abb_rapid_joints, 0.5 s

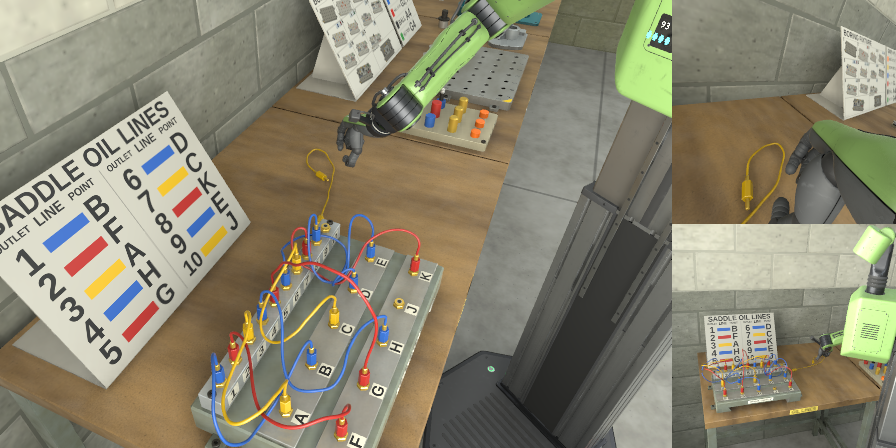R joints -35 51 109 -83 142, 260 -516 60, 29 -15 -94, -32 -95 6, 18, tips 16 23 106, 17 68 108, 6 43 74, -10 40 66. Torso joints 868. Base. Camera 810 293 706, -42 -63 -65, -84 54 3
MoveAbsJ [-34.9,50.8,109.1,-82.5,141.8], vmax, fine, tool0;
g_MoveTo 17.7;
Set_thumb [16.5,23.0,106.3];
Set_index [17.1,68.0,107.6];
Set_middle [6.4,43.5,74.3];
Set_ring [-10.1,40.3,66.2];
Set_torso [868.2];
Set_base [0.0,0.0,0.0];

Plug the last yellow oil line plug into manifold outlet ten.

MoveAbsJ [-17.4,39.4,97.2,-97.3,153.5], vmax, fine, tool0;
g_MoveTo 14.1;
Set_thumb [16.9,26.8,105.7];
Set_index [17.6,64.9,106.6];
Set_middle [6.4,43.5,73.3];
Set_ring [-10.1,40.3,65.2];
